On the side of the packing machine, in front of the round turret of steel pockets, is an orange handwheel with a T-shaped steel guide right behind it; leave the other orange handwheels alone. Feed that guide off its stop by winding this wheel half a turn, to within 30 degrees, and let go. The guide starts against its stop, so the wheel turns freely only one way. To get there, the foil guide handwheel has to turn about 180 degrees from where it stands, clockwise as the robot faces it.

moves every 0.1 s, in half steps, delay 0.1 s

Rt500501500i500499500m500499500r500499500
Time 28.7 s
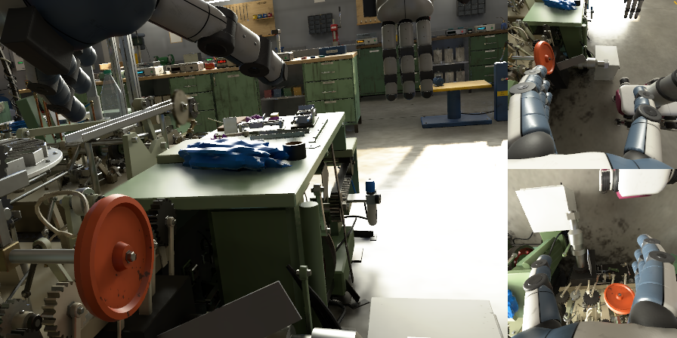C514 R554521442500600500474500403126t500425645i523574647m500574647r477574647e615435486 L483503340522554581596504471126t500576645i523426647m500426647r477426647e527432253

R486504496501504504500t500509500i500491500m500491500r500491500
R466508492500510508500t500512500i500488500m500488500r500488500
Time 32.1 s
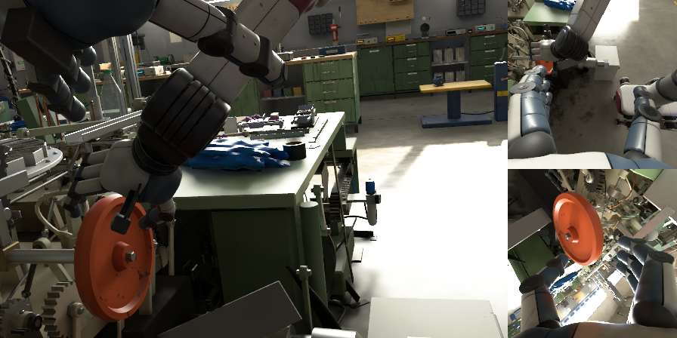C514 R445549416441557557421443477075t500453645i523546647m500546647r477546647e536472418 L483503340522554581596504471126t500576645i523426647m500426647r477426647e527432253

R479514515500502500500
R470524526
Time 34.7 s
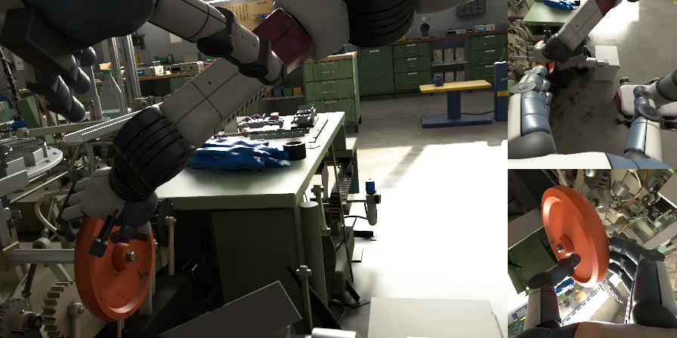C514 R435559426443558558420444479042t500473643i523533647m500533647r477533647e537490412 L483503340522554581596504471126t500576645i523426647m500426647r477426647e527432253

R504490520476498512500e499456571
R505486524469498514500e506450586
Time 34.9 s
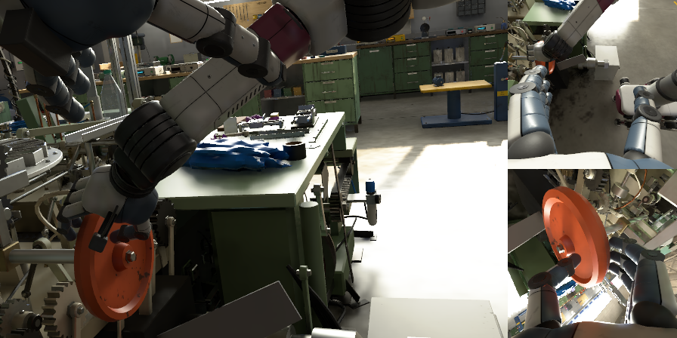C514 R435559427443561555420442482042t500473643i523533647m500533647r477532647e536487415 L483503340522554581596504471126t500576645i523426647m500426647r477426647e527432253

R506486527463498516500e511454591
R507488529463498516500
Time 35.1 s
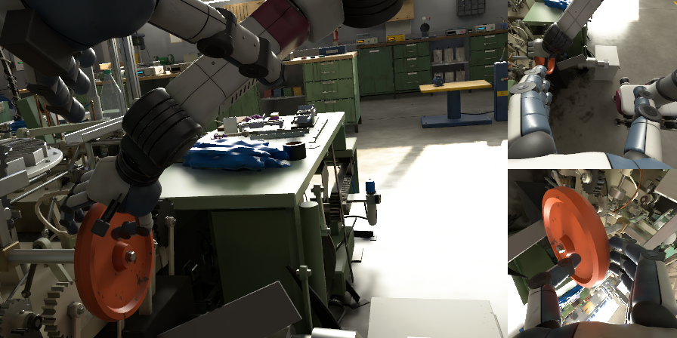C514 R435558428442564550422439486042t500473643i523533647m500533647r477532647e536482423 L483503340522554581596504471126t500576645i523426647m500426647r477426647e527432253

R507490529463500516500
R507492529462500514500
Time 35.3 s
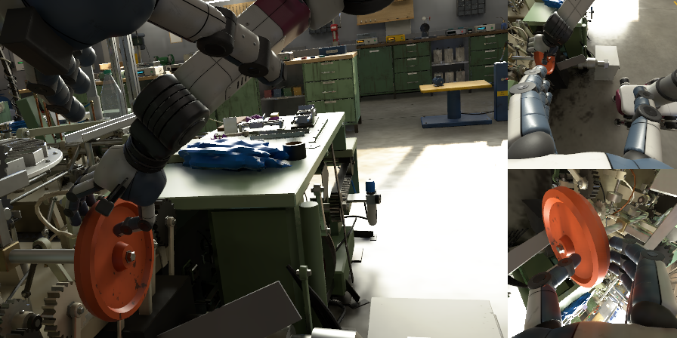C514 R436557431438568539425434497042t500473643i523533647m500533647r477532647e538479432 L483503340522554581596504471126t500576645i523426647m500426647r477426647e527432253

R507494529463500516500
R507496529463500516500
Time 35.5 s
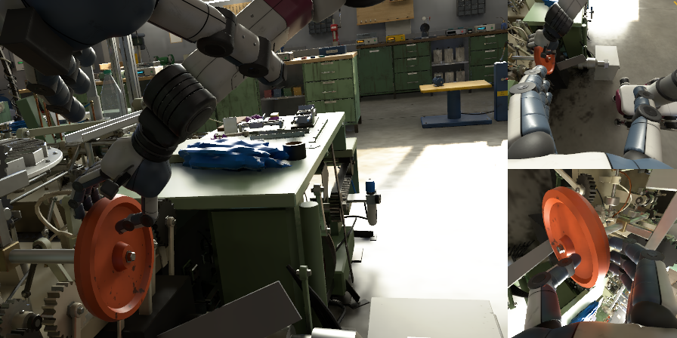C514 R437556433437571532426432504042t500473643i523533647m500533647r477532647e540476439 L483503340522554581596504471126t500576645i523426647m500426647r477426647e527432253

R507498529463500516500
R507500529463500516500
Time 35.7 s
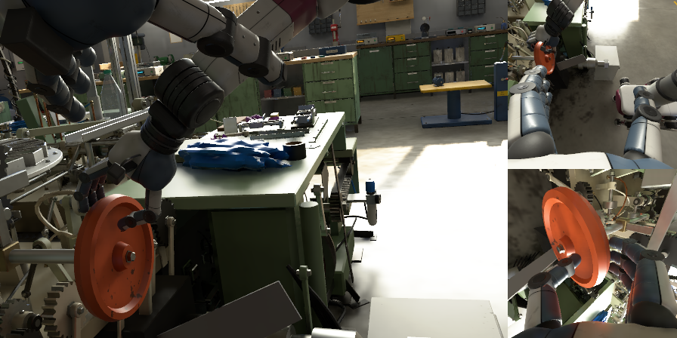C514 R438556436434572520429431515041t500473643i523533647m500533647r477532647e543475445 L483503340522554581596504471126t500576645i523426647m500426647r477426647e527432253

R507504529461502516500
R507506529460502514500
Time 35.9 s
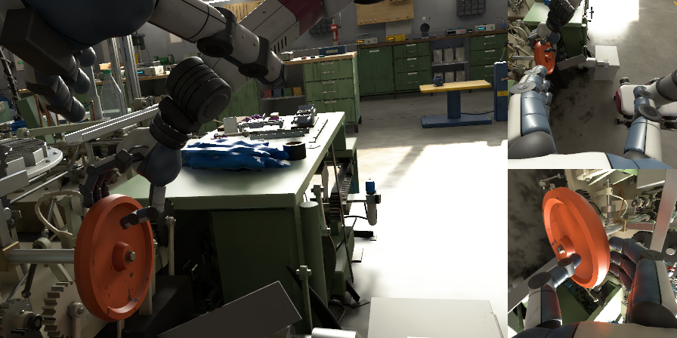C514 R438556439431572510432431524041t500473643i523533647m500533647r477532647e546476451 L483503340522554581596504471126t500576645i523426647m500426647r477426647e527432253

R506508527462502514500
R508510525462502514500t500528489i500479494r500478493e529528539
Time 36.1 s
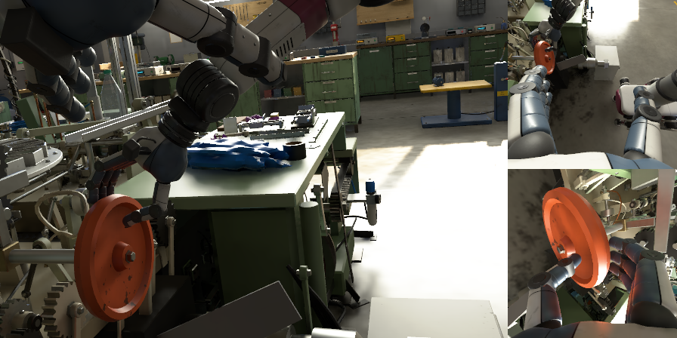C514 R439556442429570501434433534041t500474643i523533647m500533647r477532647e548477456 L483503340522554581596504471126t500576645i523426647m500426647r477426647e527432253

R506512525462502514500e530540537
R505514524465502515500e540572540
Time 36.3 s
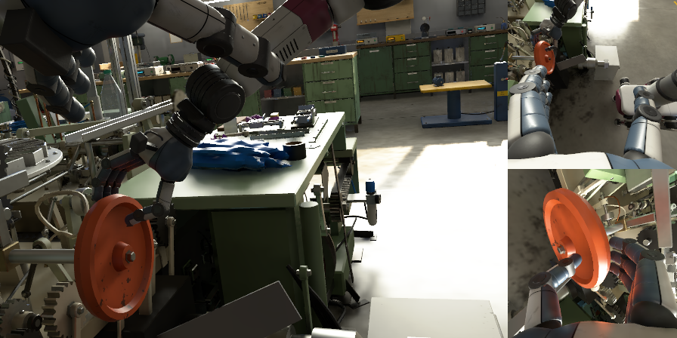C514 R440557444426567492436436543041t500475643i523533647m500534647r477533647e551478460 L483503340522554581596504471126t500576645i523426647m500426647r477426647e527432253

R504516526465504515500t500525491i500477494m500478494r500476493e549604535
R504518528462506514500
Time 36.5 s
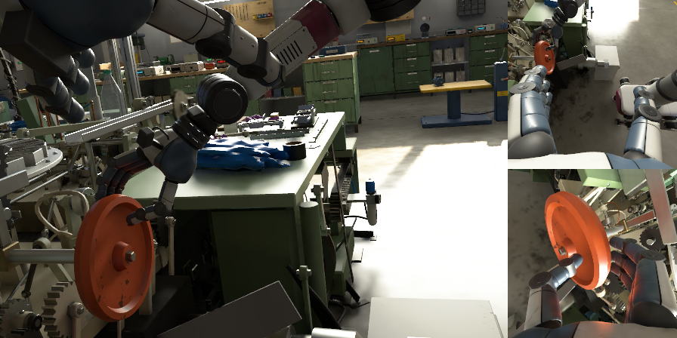C514 R440557445425564485437439548040t500476643i523534647m500534647r477534647e555485464 L483503340522554581596504471126t500576645i523426647m500426647r477426647e527432253

R504522528461506516500
R504522528461506516500
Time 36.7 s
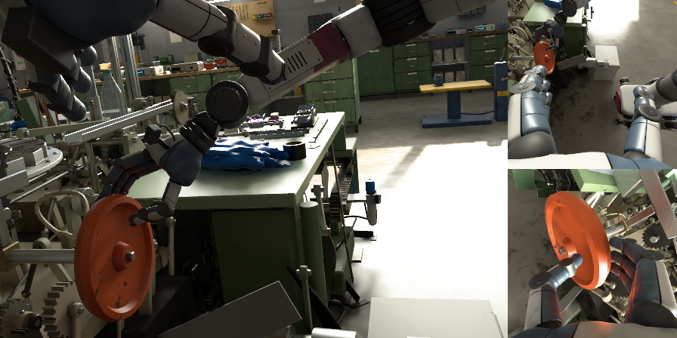C514 R441559447423559475439445558040t500476643i523533647m500534647r477533647e560496466 L483503340522554581596504471126t500576645i523426647m500426647r477426647e527432253

R503522524465506515500
R502520518471508513500t500522493i500481495m500482495r500480495
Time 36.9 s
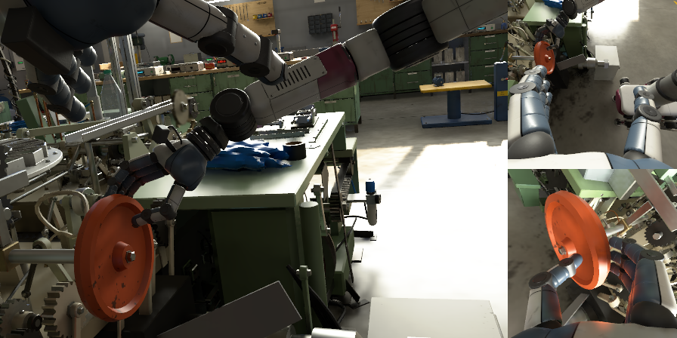C514 R441560449421554469441449563040t500475643i523533647m500533647r477533647e563506465 L483503340522554581596504471126t500576645i523426647m500426647r477426647e527432253

R500518513478508511500t500510498i500492499m500493499r500492499
R501514510484508509500t500500499i500501500m500501500r500501500
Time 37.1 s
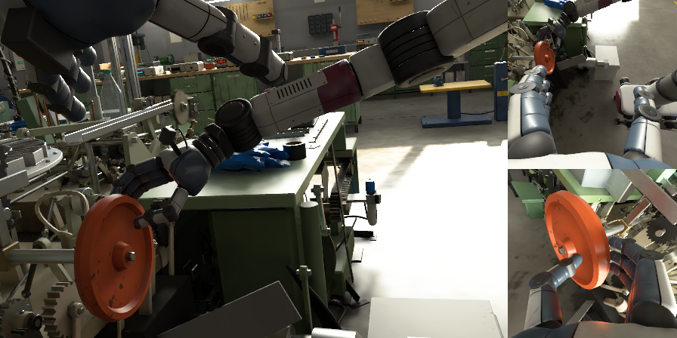C514 R442562452420546462443457570040t500475643i523533647m500533647r477533647e564511462 L483503340522554581596504471126t500576645i523426647m500426647r477426647e527432253

R500510506490508507500t500499500i500502500m500502500r500502500
Rt500497500i500503500m500503500r500503500
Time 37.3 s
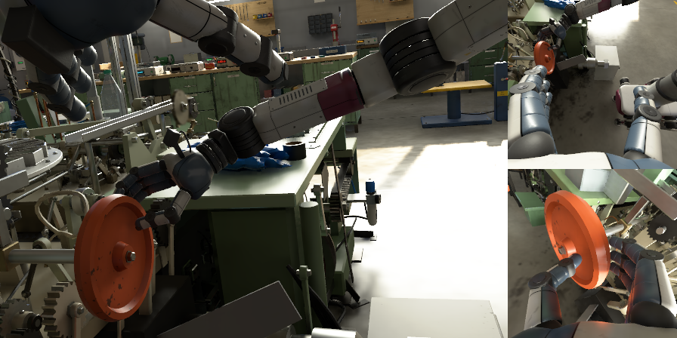C514 R442563452419543460443460572041t500474643i523533647m500534647r477533647e563514460 L483503340522554581596504471126t500576645i523426647m500426647r477426647e527432253

Rt500496501i500503500m500503500r500503500
Rt500485501i500510499m500509499r500509499
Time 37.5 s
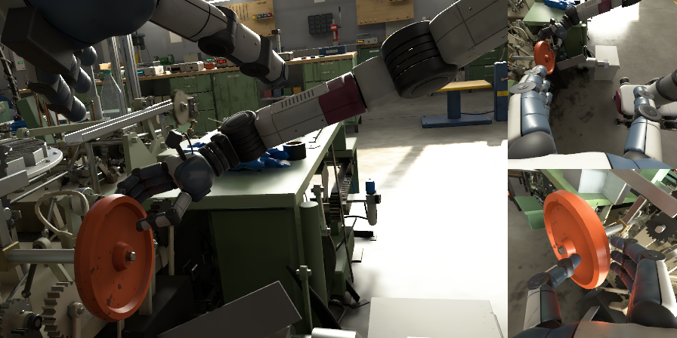C514 R442564453417540460445461574046t500473643i523536648m500537647r477536647e564515460 L483503340522554581596504471126t500576645i523426647m500426647r477426647e527432253

Rt500481501i500509499m500510499r500510499
Rt500481501i500504499m500505499r500505499
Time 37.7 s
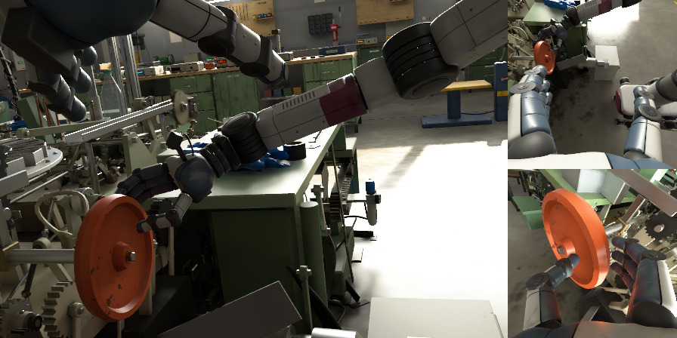C514 R442564453417539461446461575052t500469643i523539647m500539647r477539647e564515460 L483503340522554581596504471126t500576645i523426647m500426647r477426647e527432253

R498498501504500499500t500492501m500499500r500501500
R496490501511500496500t500499501m500498500r500498500
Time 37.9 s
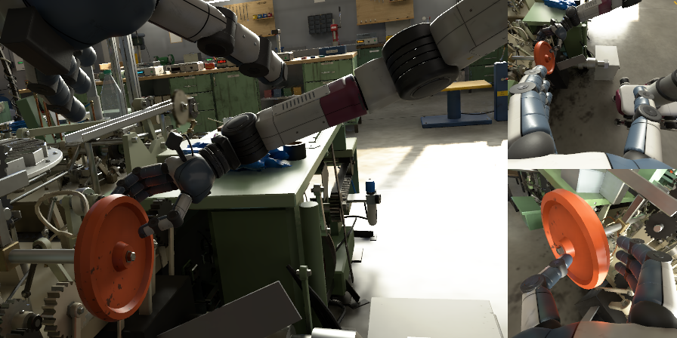C514 R442564453417539461447460575070t500457644i523544647m500545646r477545646e564515460 L483503340522554581596504471126t500576645i523426647m500426647r477426647e527432253

R494478502521500493500
R497468497531500490500
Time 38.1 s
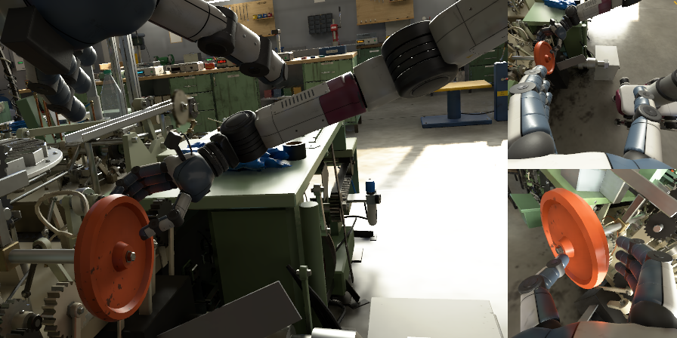C514 R442564453417541462446459574072t500454644i523543646m500544646r477544646e564514461 L483503340522554581596504471126t500576645i523426647m500426647r477426647e527432253

R497464490537500491500
R497464484539500490500
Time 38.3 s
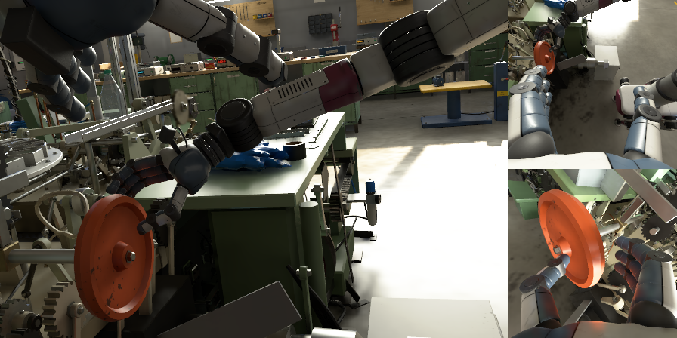C514 R441560453418548468445452568070t500455645i523543646m500543646r477543646e564508465 L483503340522554581596504471126t500576645i523426647m500426647r477426647e527432253

R496468480540500488500e464384507
R495472478540500488500e450374482
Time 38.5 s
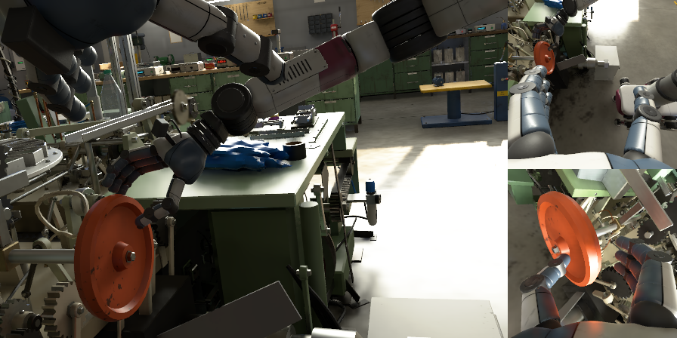C514 R441556451420554475443445561070t500456645i523543646m500543646r477543646e562498468 L483503340522554581596504471126t500576645i523426647m500426647r477426647e527432253

R494476475540500488500e445376456
R494478475540500486500e449400445
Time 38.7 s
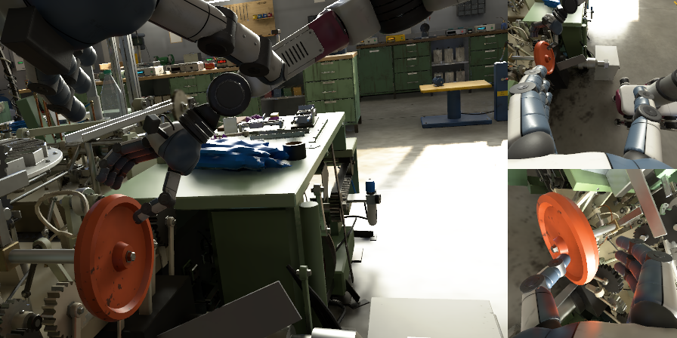C514 R440554450422559481442440555070t500456645i523543646m500543646r477543646e557485467 L483503340522554581596504471126t500576645i523426647m500426647r477426647e527432253

R493482471540502486500e461440447
R494488466540502488500e468466451
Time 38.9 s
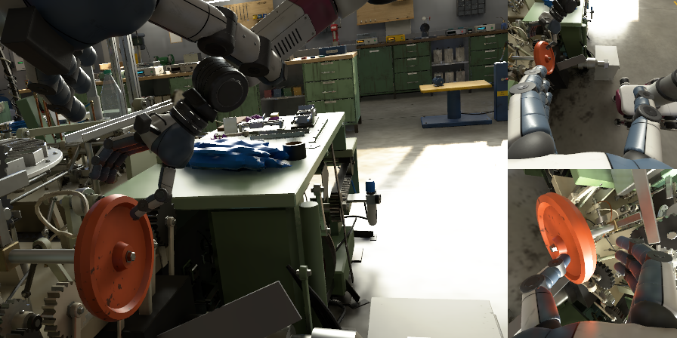C514 R439551446425565492438434543070t500456645i523543646m500543646r477543646e552474461 L483503340522554581596504471126t500576645i523426647m500426647r477426647e527432253

R493494463543502489500
R490496461543502489500
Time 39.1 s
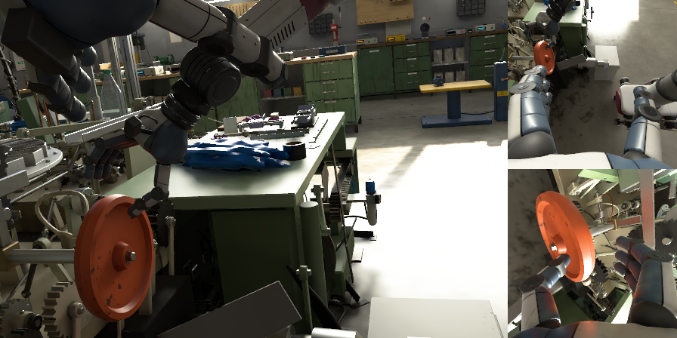C514 R439549443427569502436431533070t500456645i523543646m500543646r477543646e549470456 L483503340522554581596504471126t500576645i523426647m500426647r477426647e527432253

R490502461540502488500
R490506461540500488500
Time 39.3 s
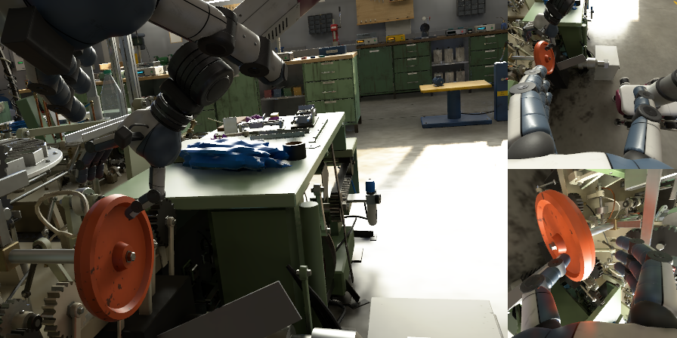C514 R438549439430570513433429523070t500456645i523543646m500543646r477543646e545468449 L483503340522554581596504471126t500576645i523426647m500426647r477426647e527432253

R491514463540500488500
R491518465541500489500
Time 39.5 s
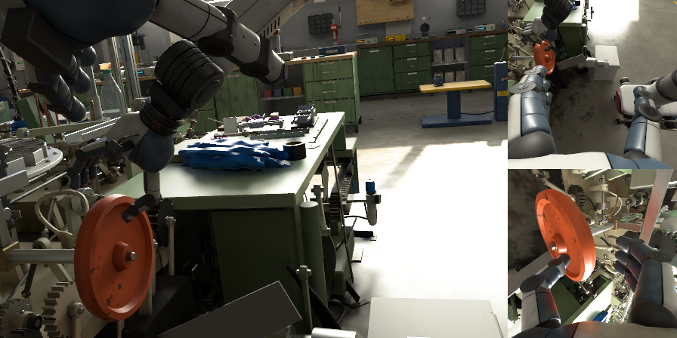C514 R437549437432571521431429515070t500456645i523543646m500543646r477543646e541468442 L483503340522554581596504471126t500576645i523426647m500426647r477426647e527432253

R492522467541502489500
R493528471541502489500
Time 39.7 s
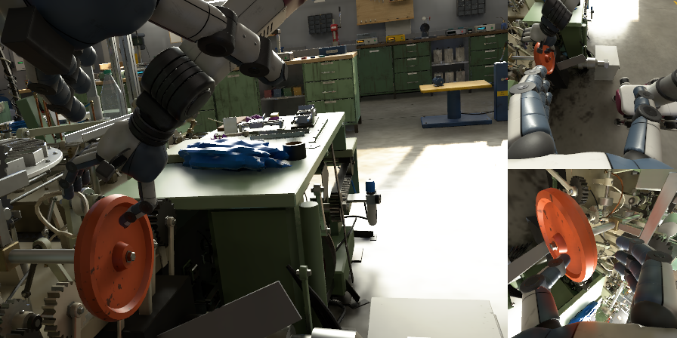C514 R436550433435570531428431505070t500456645i523543646m500543646r477543646e538470433 L483503340522554581596504471126t500576645i523426647m500426647r477426647e527432253

R494530475539500490500
R496530480533500492500
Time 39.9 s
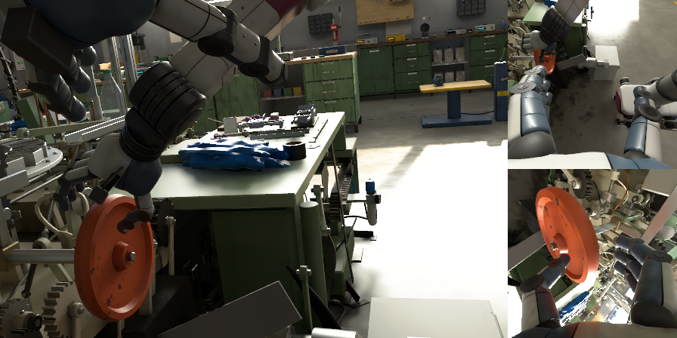C514 R435552430438566542425434495070t500456645i523543646m500543646r477543646e536475424 L483503340522554581596504471126t500576645i523426647m500426647r477426647e527432253

R498526488527500494500t500505500i500495500m500495500r500495500
R500522494519500494500
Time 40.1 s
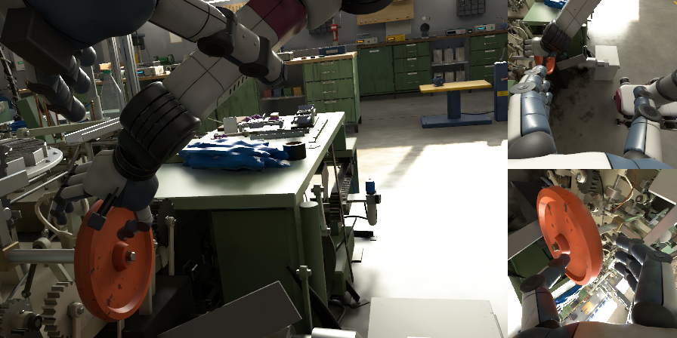C514 R434555428440562550423438486070t500456645i523543646m500543646r477543646e536481416 L483503340522554581596504471126t500576645i523426647m500426647r477426647e527432253

R499516498513500496500i500495500m500495500r500495500
R500510500t500505500i500495500m500495500r500495500
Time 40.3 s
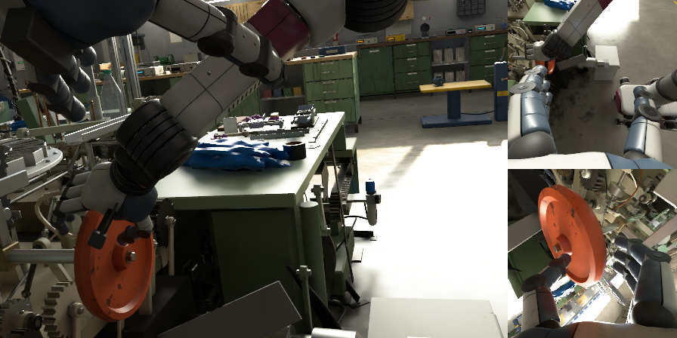C514 R434558427442559556421442479064t500458645i523540646m500540646r477540646e536486412 L483503340522554581596504471126t500576645i523426647m500426647r477426647e527432253

Rt500505500i500495500m500495500r500495500
Rt500505500i500495500m500495500r500495500
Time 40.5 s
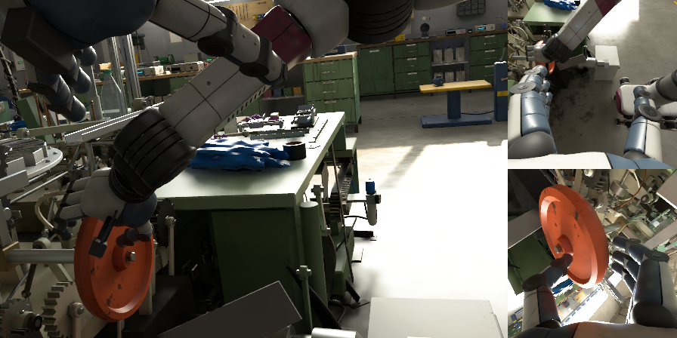C514 R434559427442558558421443478060t500460645i523538646m500538646r477538646e536489410 L483503340522554581596504471126t500576645i523426647m500426647r477426647e527432253

Rt500505500i500495500m500495500r500495500
Rt500505500i500495500m500495500r500495500
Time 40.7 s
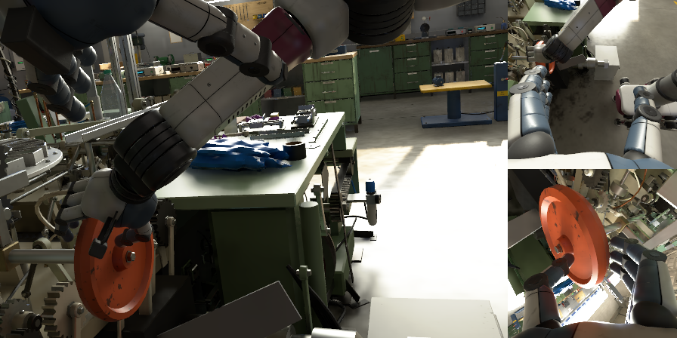C514 R434559427442557558421443478054t500463645i523535646m500535646r477535647e536489410 L483503340522554581596504471126t500576645i523426647m500426647r477426647e527432253

Rt500500499i500495500m500495500r500495500
Rt500504499i500498500m500498500r500498500
Rt500519495i500492498m500492498r500492498
Rt500532490i500486497m500486497r500486497
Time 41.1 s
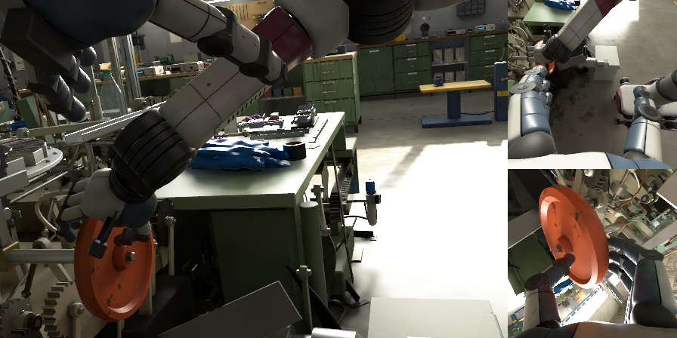C514 R434559427442558558421443478050t500464645i523532647m500532647r477531647e536489410 L483503340522554581596504471126t500576645i523426647m500426647r477426647e527432253

Rt500535487i500482495m500482495r500482495
Rt500532488i500481495r500482495
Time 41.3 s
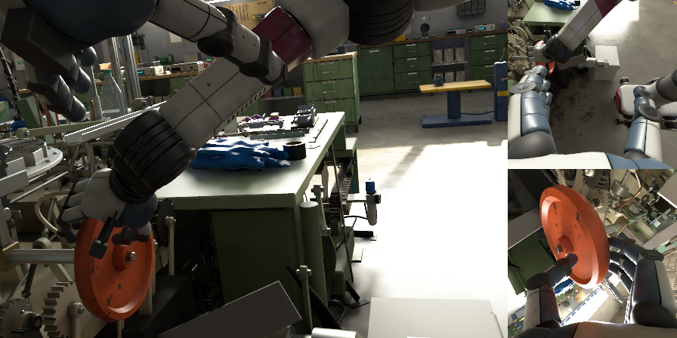C514 R434560427443558558420443478044t500469644i523531646m500531646r477531646e536489410 L483503340522554581596504471126t500576645i523426647m500426647r477426647e527432253

Rt500532488i500479495m500479495r500479495
Rt500531488i500478494r500479494
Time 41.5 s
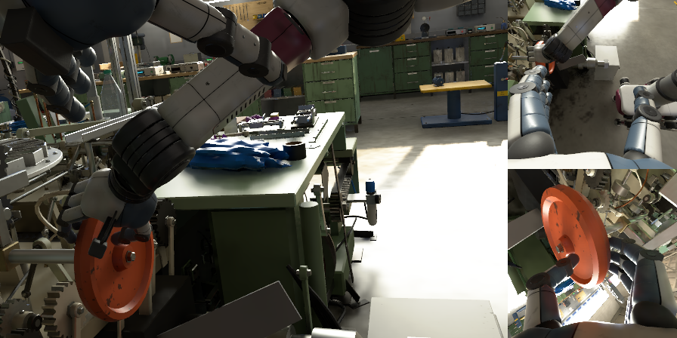C514 R435560427444558558420444479043t500471643i523531646m500531646r477531646e536490410 L483503340522554581596504471126t500576645i523426647m500426647r477426647e527432253

hold
R499498503499498504500
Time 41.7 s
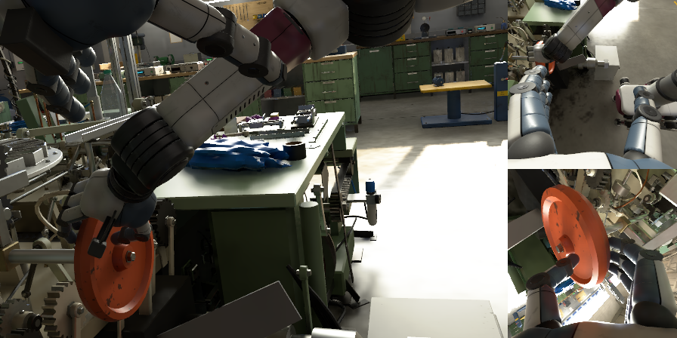C514 R434560427444559558420444479042t500470643i523531646m500531646r477530646e536490409 L483503340522554581596504471126t500576645i523426647m500426647r477426647e527432253

R500496506492498507500
R502492512482498510500
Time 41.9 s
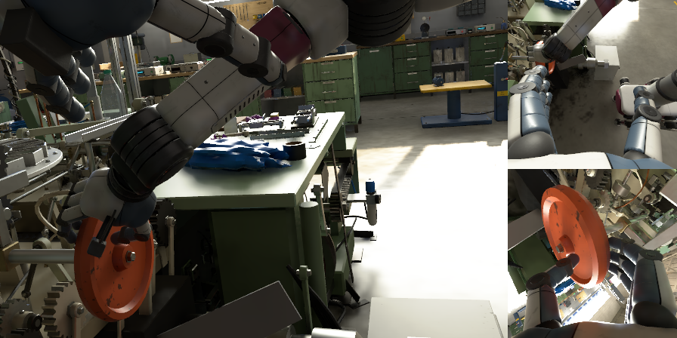C514 R434560427444559558420444480042t500471643i523530646m500530646r477530646e536490410 L483503340522554581596504471126t500576645i523426647m500426647r477426647e527432253

R504488520473498513500e499442570
R506488525467498515500e504442580
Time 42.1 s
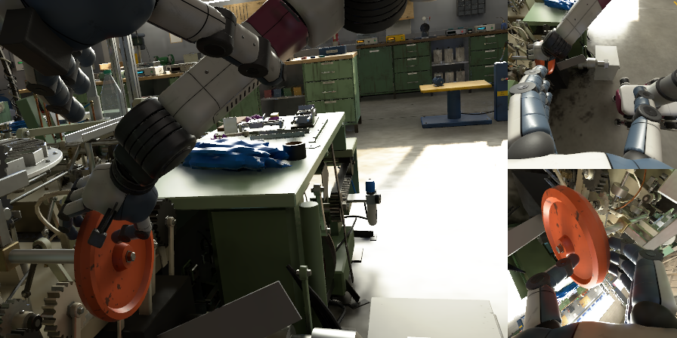C514 R435559428443563553421441485042t500471643i523530646m500530646r477530646e536486413 L483503340522554581596504471126t500576645i523426647m500426647r477426647e527432253

R506488527465498515500e508448581
R506490527463498516500
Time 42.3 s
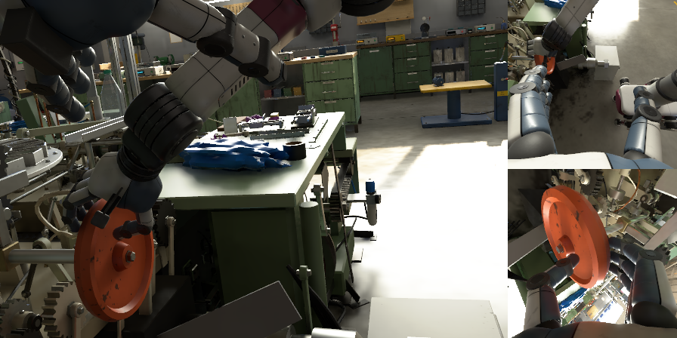C514 R435558430441566547423438490042t500471643i523530646m500530646r477530646e536480421 L483503340522554581596504471126t500576645i523426647m500426647r477426647e527432253

R506492527463498516500
R506494527463500516500
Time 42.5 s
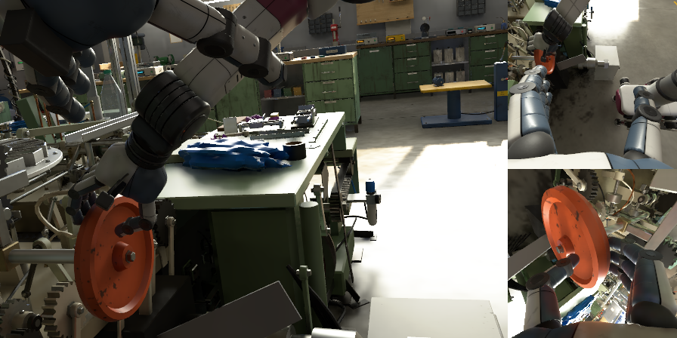C514 R436557432439569538425434499042t500471643i523530646m500530647r477530646e537476429 L483503340522554581596504471126t500576645i523426647m500426647r477426647e527432253

R507496529463500516500
R507498529463500516500t500530489m500480494
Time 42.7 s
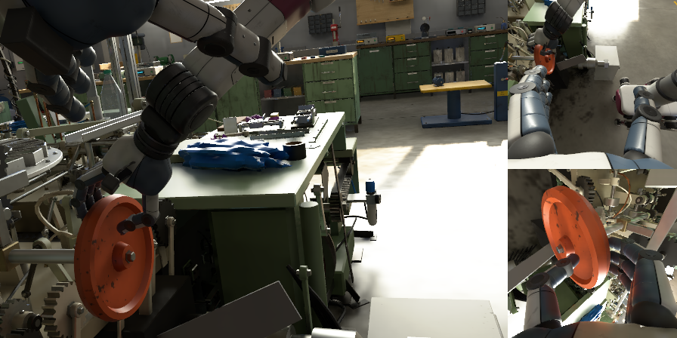C514 R437556435436571529427432508042t500471643i523530646m500530647r477530646e539473436 L483503340522554581596504471126t500576645i523426647m500426647r477426647e527432253

R507500529461500516500
R506502527461500516500
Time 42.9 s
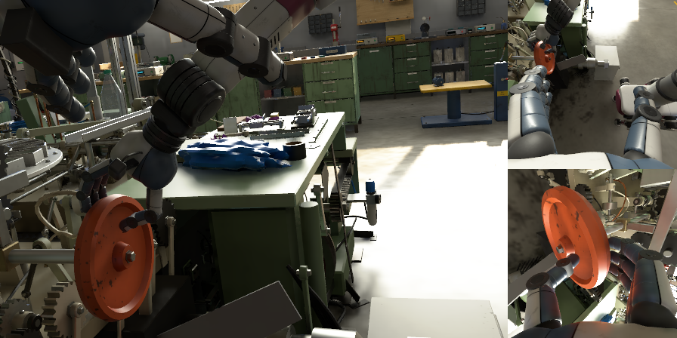C514 R437556438433572517430431519042t500471643i523530646m500530646r477530646e541472442 L483503340522554581596504471126t500576645i523426647m500426647r477426647e527432253

R506504527463502516500
R506506525462502514500
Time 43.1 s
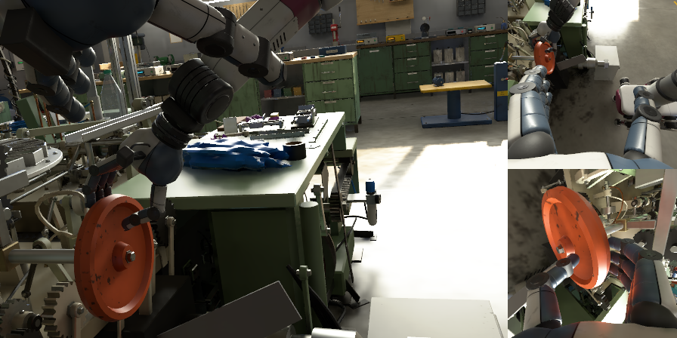C514 R438556440430571507433432529042t500471643i523530646m500530646r477530646e544472448 L483503340522554581596504471126t500576645i523426647m500426647r477426647e527432253

R508510525462502514500
R504510526463502516500e513516521
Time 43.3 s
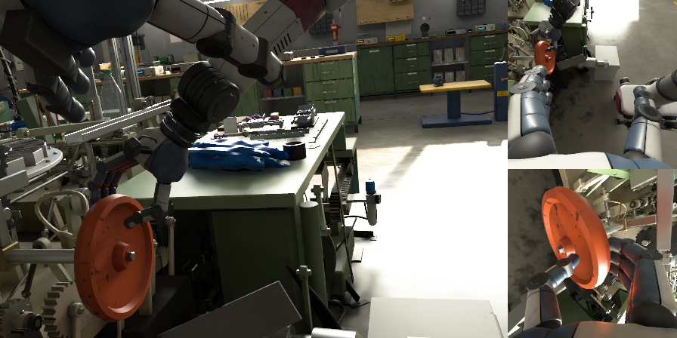C514 R439557443428569497435434538041t500471643i523530647m500531647r477531646e546472453 L483503340522554581596504471126t500576645i523426647m500426647r477426647e527432253

R504512528461502516500t500530488i500480495m500481495r500480495
R502514527461502516500e496520493
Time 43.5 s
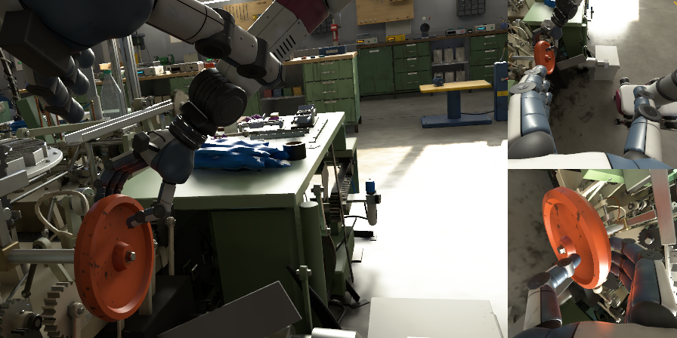C514 R440558444426567491437436544041t500473643i523532647m500532647r477532647e547472455 L483503340522554581596504471126t500576645i523426647m500426647r477426647e527432253

R500514527462502514500e505546509
R500518527462504514500e517564526
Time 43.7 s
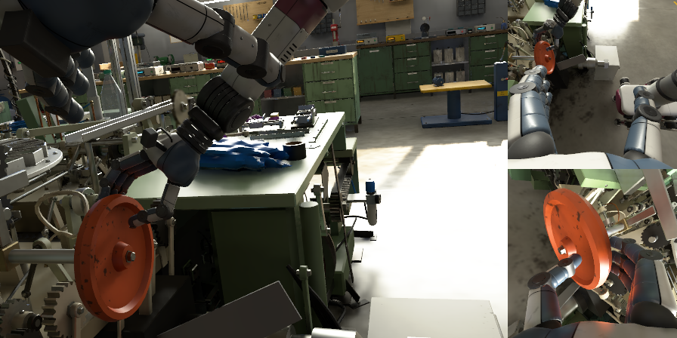C514 R440559447423561479439442554041t500474642i523532647m500533647r477533647e546471451 L483503340522554581596504471126t500576645i523426647m500426647r477426647e527432253

R502520527461504516500e518568524
R501520523463506516500e518570517
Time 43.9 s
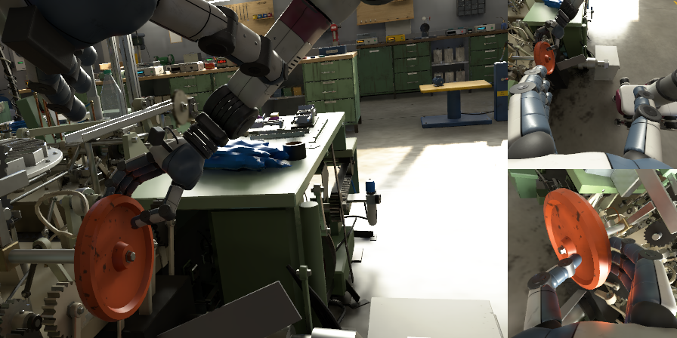C514 R441560449422555471441448562040t500474642i523532647m500532647r477532647e547477453 L483503340522554581596504471126t500576645i523426647m500426647r477426647e527432253

R500520519469506514500
R498518515474506510500t500517494i500487497m500487497r500487497
